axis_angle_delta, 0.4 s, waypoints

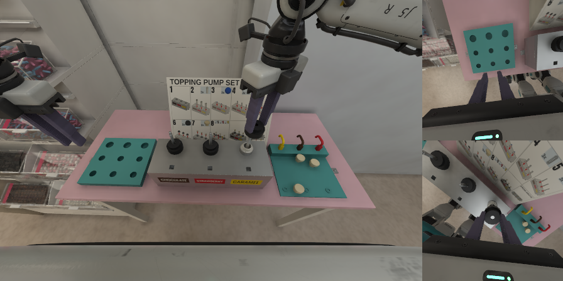R 424 -126 233, -1 -1 -100, 53 -85 0, 41. L 385 384 206, 0 0 -100, -3 -100 0, 28. Base. Head 0 52. Camera 145 1 515, 61 0 -79, 0 -100 0

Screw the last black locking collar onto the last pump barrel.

right position: 0.1 0.4 -4.0; rotation: 0.09 -0.20 0.98 2.9; gripper: 3.3
left position: 0.0 0.0 0.0
head: 0.1 0.0
